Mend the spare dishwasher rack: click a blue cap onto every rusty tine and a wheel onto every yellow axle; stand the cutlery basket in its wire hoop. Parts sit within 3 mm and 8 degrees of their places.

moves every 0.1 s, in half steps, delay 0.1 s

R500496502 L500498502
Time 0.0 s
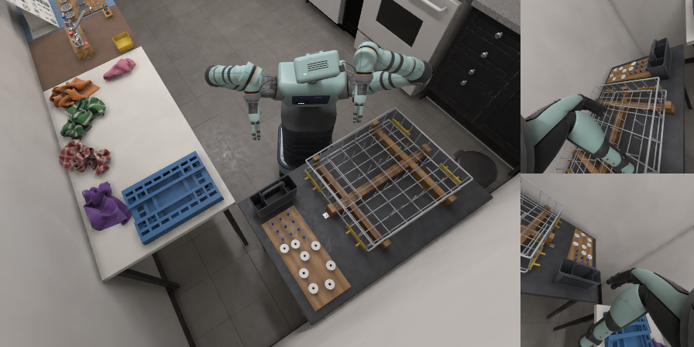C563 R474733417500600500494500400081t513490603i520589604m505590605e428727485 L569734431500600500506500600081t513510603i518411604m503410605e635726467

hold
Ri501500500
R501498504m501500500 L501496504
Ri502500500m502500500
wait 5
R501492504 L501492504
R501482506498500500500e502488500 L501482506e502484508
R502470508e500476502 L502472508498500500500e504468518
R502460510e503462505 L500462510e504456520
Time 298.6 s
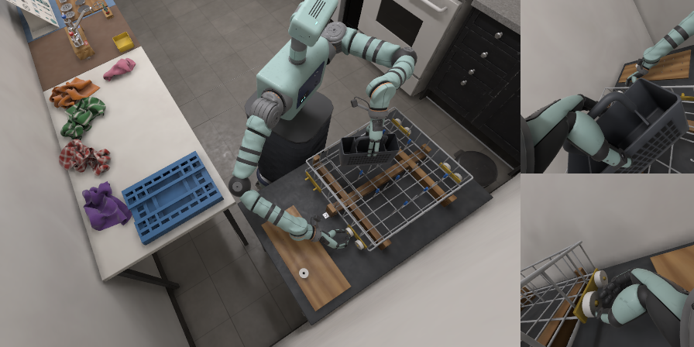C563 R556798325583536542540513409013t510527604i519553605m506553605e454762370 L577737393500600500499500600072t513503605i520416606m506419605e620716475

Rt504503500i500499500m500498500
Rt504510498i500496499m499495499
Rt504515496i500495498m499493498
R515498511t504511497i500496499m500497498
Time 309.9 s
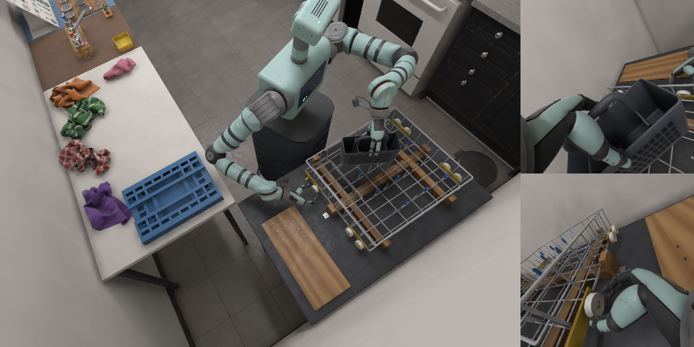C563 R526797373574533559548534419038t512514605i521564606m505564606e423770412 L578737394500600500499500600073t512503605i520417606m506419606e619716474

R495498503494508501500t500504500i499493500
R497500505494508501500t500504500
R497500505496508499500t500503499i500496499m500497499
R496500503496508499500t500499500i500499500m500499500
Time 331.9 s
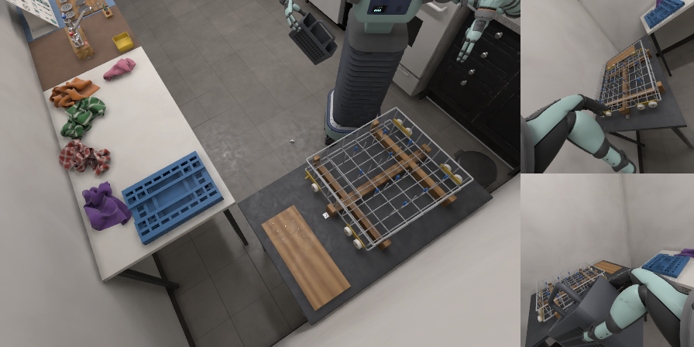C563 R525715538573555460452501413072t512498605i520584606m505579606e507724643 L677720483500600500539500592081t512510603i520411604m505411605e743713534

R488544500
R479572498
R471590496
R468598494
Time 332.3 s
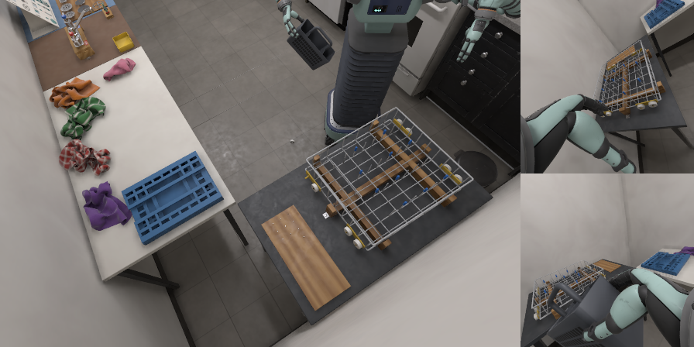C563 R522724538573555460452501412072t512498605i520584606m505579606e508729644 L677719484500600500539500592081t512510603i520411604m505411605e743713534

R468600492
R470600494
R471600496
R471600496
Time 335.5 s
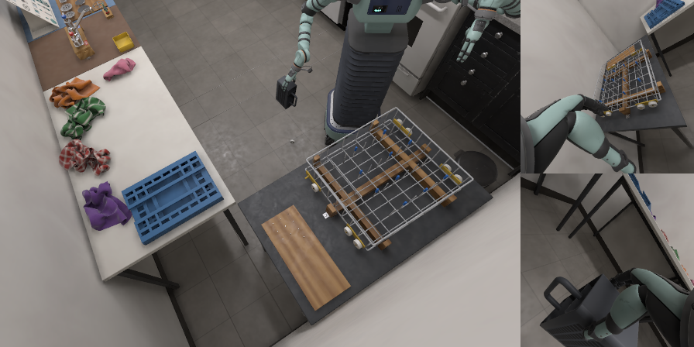C563 R512853580492599509421499439071t512499605i518584606m506580606e547781658 L677720484500600500539500592081t512510603i520411604m505411605e743713534

R518540578493536497500e566506524
R518538578493536497500
R518538578493536495500
R518540578493536495500
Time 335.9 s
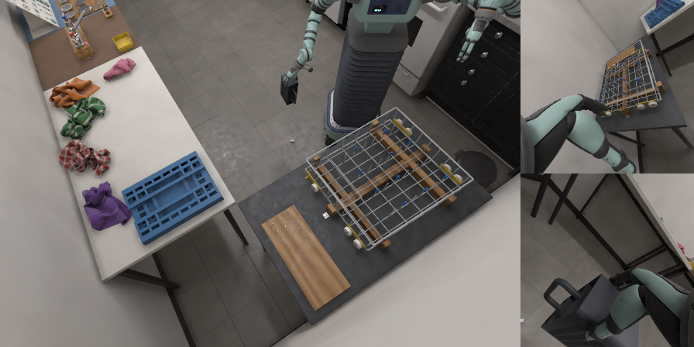C563 R516864598498600504406499467070t511499605i520583606m507580606e565782664 L677720484500600500539500592081t512510603i520411604m505411605e743713534

R517538574493536495500e550502506
R515532564493536495500t502533498e528498507
R510524551495534495500e509496506
R506512529498522498500e500498502
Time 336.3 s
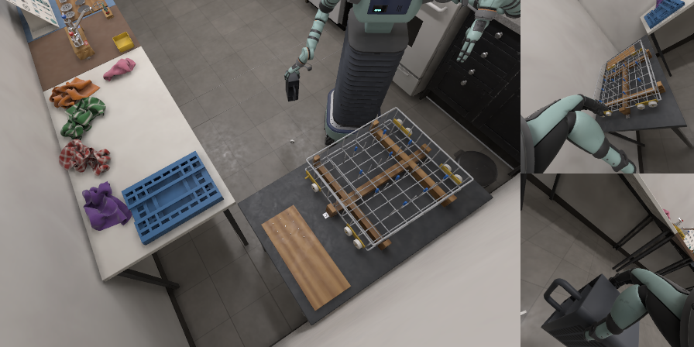C563 R520872612502600499400502491070t511499605i520583606m507580606e572782665 L677720484500600500539500592081t512510603i520411604m505411605e743713534

hold
R500496502500500500500
hold
hold
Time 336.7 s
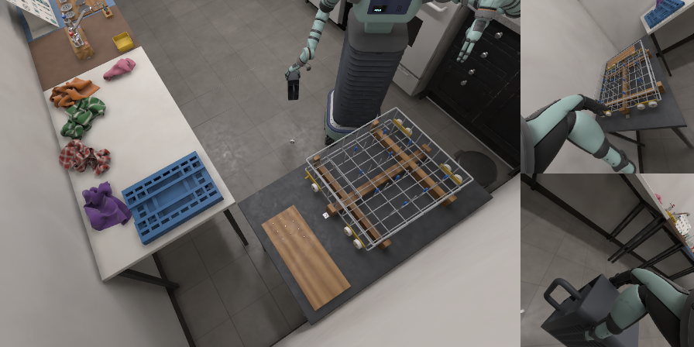C563 R520874616502600497400502501070t511499605i520583606m507580606e572782666 L677720484500600500539500592081t512510603i520411604m505411605e743713534

R500502500e509510496 L500502502
R498510500t503533498m498478497e523520491 L500512500e505502503
R498518502e528530488 L500520500e507504505
R500526502e528536486 L500528500e507514503
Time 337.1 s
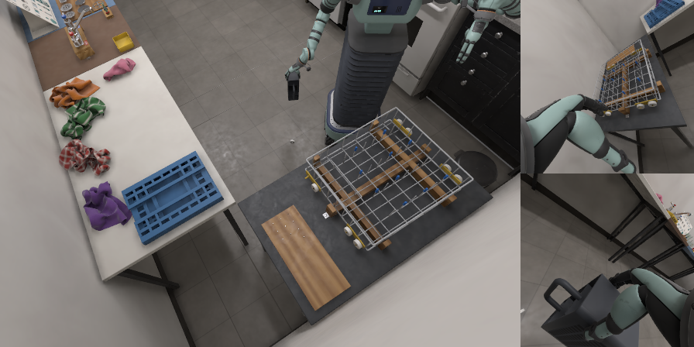C563 R520875616503600498400503500070t511499605i520583606m506580606e574784665 L677721483500600500539500592081t512510603i520411604m505411605e744714534

R502534502502500500500e526542485 L500538500e508524500
R500540502e525546483 L500542500e508530498
R500548502e522550479 L500550500502500500500e508536498
R500546502e519548482 L500546502e507538496
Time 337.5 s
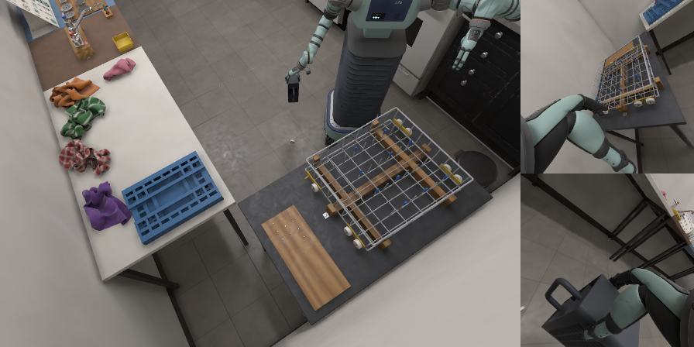C563 R520884616503600499400503500070t513499605i519583606m505580606e580793661 L677730483500600500539500592081t512510603i520411604m505411605e746719535

R500542502500500502500e515544485 L500542502e505540495
R500538502t500533498e514542487 L498538502e505538493
R500538502e512540487 L498538502e505538493
R500536502e510538490 L500536502e505538493
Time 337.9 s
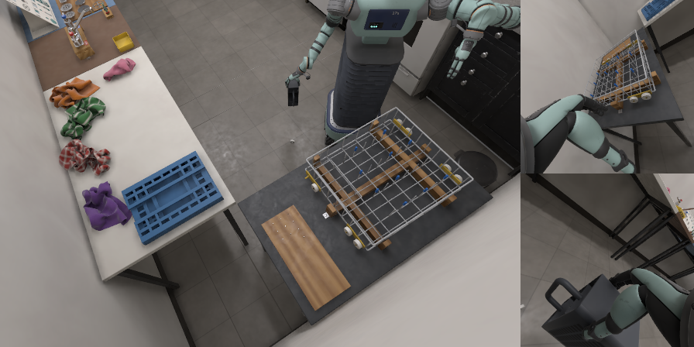C563 R520895616502600499400502500070t513499605i519583606m505580606e584805657 L677742483500600501539499592081t512510603i520411604m505411605e747729533

R500536500e510540488 L500536502e505538493
R500540500e509542486 L500540502e504540491
R498538502e508540488 L500538502e502540491
R500538502e508540488 L500538502e502540491
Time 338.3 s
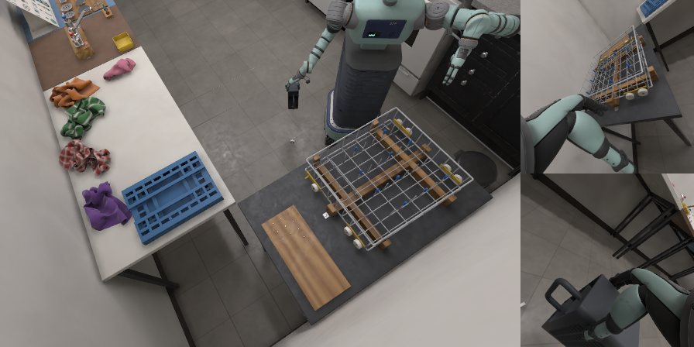C563 R520903616502600499400502500070t512499605i519583606m505580606e586812655 L677751482500600501539499592081t512510603i520411604m505411605e748736532

R500538502e508540488 L500538502e502542489
R500536502e508538488 L498536502e502542487
R500534502e506536489 L500534502e502540489
R500534502e506536489 L500534502502500500500e502538489
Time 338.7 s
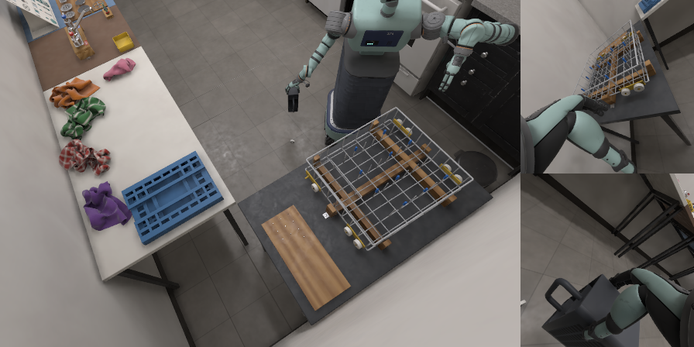C563 R520912617502600499400502500070t512499605i519583606m505580606e587820653 L677760482500600501539499592081t512510603i520411604m505411605e749745530

R500534500502500500500e506538489 L498534502e500540490
R500536500e506540489 L498536502e502544487
R498536502e508540488 L500536502e502548487
R498540502e507542486 L500538502e502548487
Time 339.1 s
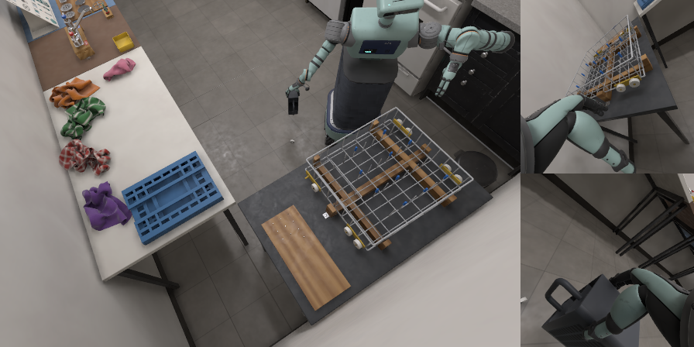C563 R520921617502600500400502500070t512499605i519583606m505580606e588828650 L677768482501600502539498592081t512510603i520411604m505411605e749754528

R500538500t499532498e506540489 L500538502e501550485
R500540500498500500500e507540486 L500538502e501552485
R500536500e507538486 L499534504e499548486
R500534500e506538489 L499532504e499546486
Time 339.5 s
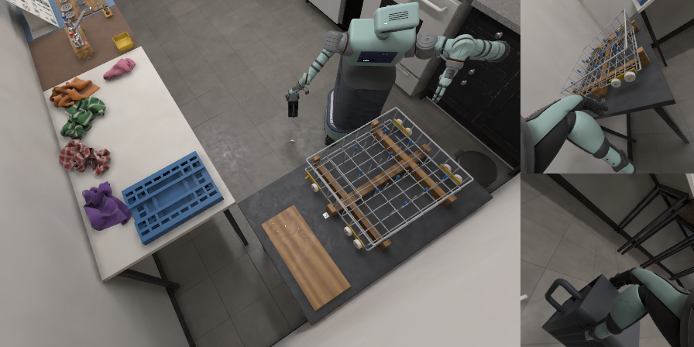C563 R520930617502600499400502500070t511499605i519583606m505580606e590837647 L677777482500600502539498592081t512510603i520411604m505411605e749765525

R500536500e506540487 L501534504e499552484
R500536498e507540486 L501532504498500500500e498554482
R500530498e508536488 L501524504e496550480
R500520498498500500500e508528490 L499514506e494540481
